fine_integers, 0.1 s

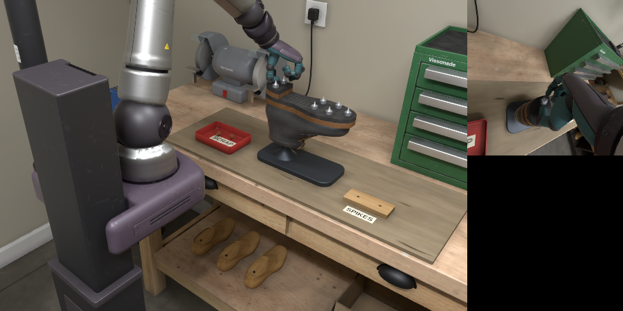R 562 0 239, -1 -1 -100, 81 -58 0, 15, tips 17 26 106, 17 68 108, 6 44 74, -10 40 66, -22 39 60. Base. Camera -453 -669 727, 66 55 -51, 65 -76 1
56226,-15,23878,27907,14392,-143,1454,1718,2614,10631,1729,6758,10782,635,4379,7398,-986,4023,6615,-2172,3904,5951,0,0,0

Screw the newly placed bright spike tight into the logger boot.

56160,-164,23813,27925,14378,-107,988,1718,3114,10631,1729,6257,10782,635,4384,7414,-992,4001,6587,-2154,3903,5966,1,1,0
